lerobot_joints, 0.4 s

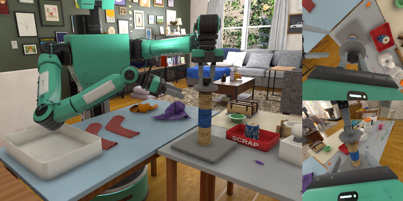R joints 54 13 -53 98 -133 50 7, 662 133 883, 49 79 -38, 85 -53 0, 79. L joints 96 31 -82 70 -89 102 -169, 717 218 930, 0 0 -100, 48 88 0, 30. Torso joints 466. Base. Camera 1381 -404 1098, -84 47 -26, 50 87 -3
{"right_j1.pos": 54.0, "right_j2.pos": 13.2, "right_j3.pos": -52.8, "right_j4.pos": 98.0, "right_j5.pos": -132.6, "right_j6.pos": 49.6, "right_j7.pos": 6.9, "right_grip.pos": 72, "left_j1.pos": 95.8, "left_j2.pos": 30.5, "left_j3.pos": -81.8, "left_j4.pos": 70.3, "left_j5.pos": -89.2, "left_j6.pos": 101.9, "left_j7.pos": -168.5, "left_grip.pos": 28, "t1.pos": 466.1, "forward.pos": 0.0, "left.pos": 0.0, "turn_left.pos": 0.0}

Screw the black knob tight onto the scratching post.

{"right_j1.pos": 54.0, "right_j2.pos": 13.2, "right_j3.pos": -52.8, "right_j4.pos": 98.0, "right_j5.pos": -132.6, "right_j6.pos": 49.6, "right_j7.pos": 6.9, "right_grip.pos": 72, "left_j1.pos": 95.8, "left_j2.pos": 30.4, "left_j3.pos": -82.0, "left_j4.pos": 70.5, "left_j5.pos": -89.3, "left_j6.pos": 102.1, "left_j7.pos": -169.3, "left_grip.pos": 41, "t1.pos": 466.0, "forward.pos": 0.0, "left.pos": 0.0, "turn_left.pos": 0.0}
